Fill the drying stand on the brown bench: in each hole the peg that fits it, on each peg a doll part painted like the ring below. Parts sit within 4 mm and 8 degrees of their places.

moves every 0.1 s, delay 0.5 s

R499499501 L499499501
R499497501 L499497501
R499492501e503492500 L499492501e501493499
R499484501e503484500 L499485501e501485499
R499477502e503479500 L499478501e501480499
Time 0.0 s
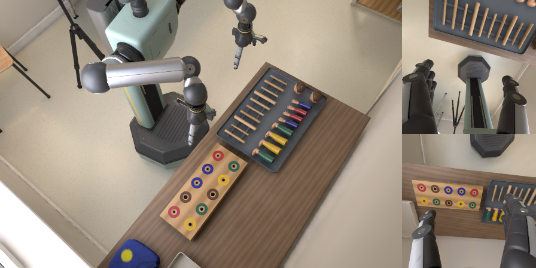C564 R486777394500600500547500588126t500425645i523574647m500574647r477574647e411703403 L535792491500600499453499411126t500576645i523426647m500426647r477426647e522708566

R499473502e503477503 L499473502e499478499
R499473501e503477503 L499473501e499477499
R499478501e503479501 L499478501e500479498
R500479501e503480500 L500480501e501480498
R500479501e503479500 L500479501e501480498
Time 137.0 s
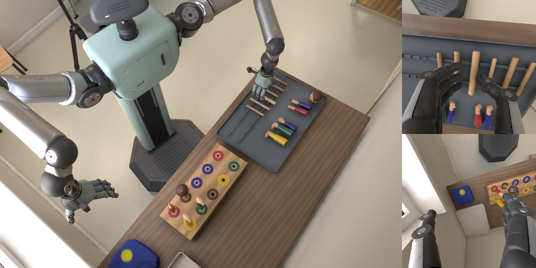C564 R402747315500600500578500563126t500425645i523574647m500574647r477574647e353671373 L560847475497600495561506579024t500522645i523479647m500480647r477479646e547741542

hold
hold
hold
L498499499
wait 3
L499507501
L500514501
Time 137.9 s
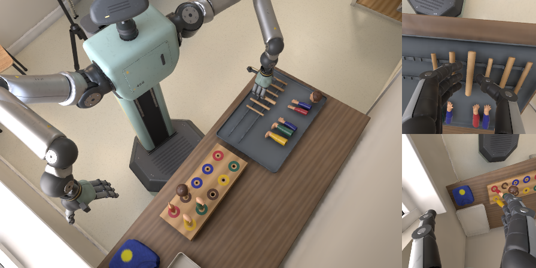C564 R403747315500600500578500563126t500425645i523574647m500574647r477574647e353671373 L561847476498600495561505579024t500522645i523479647m500480647r477479646e547741543

L500517501
L499515501
L498511501
L499506500
hold
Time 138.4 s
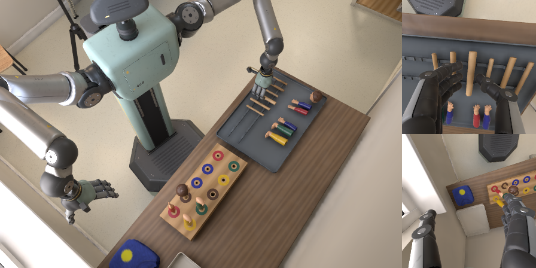C564 R402747315500600500578500563126t500425645i523574647m500574647r477574647e353671373 L561851476498600495561505579024t500522645i523479647m500480647r477479646e548742542

hold
Lt500498500i500502500m500502500r500501500
Lt500495500i500505500m500505500r500505500
Lm500505500
Lt500495500i500505500m500505500r500505500
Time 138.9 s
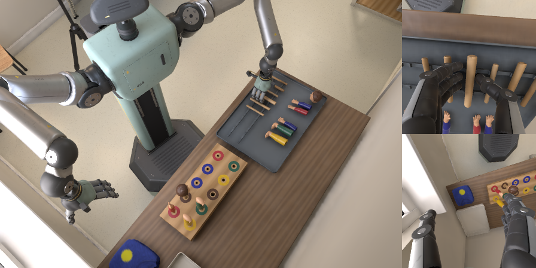C564 R403747315500600500578500563126t500425645i523574647m500574647r477574647e353671373 L561856476498600495561505579024t500522645i523479647m500480647r477479646e549744540

Lt500495500i500505500m500505500r500505500
Lt500495500i500505500m500505500r500505500
Lt500499500i500505500m500501500r500505500
Lt500496498i500501499m500502499r500501499
L499500501t500491496i500503498m500504498r500502498
Lt500486494i500505497m500507497r500504498
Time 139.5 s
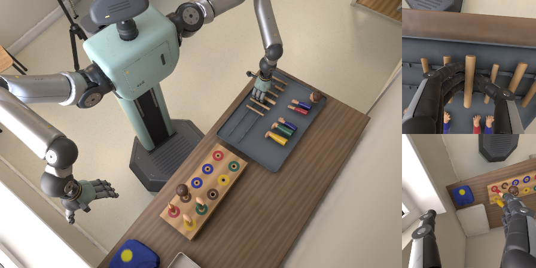C564 R403747315500600500578500563126t500425645i523574647m500574647r477574647e353671373 L561856476498600495561505579014t500517645i523486647m500486647r477485647e549744540

L499499501t500485494i500506497r500506498
L499496500i500506498
L499492500t500491497i500504499m500505498r500504499
L499487500
L500485500
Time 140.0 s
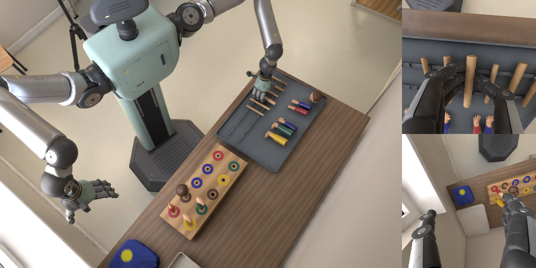C564 R403747315500600500578500563126t500425645i523574647m500574647r477574647e353671373 L561856476498600495561505579012t500516645i523487646m500487647r477486646e549744540

L499489500
hold
hold
hold
L497491494499497505500
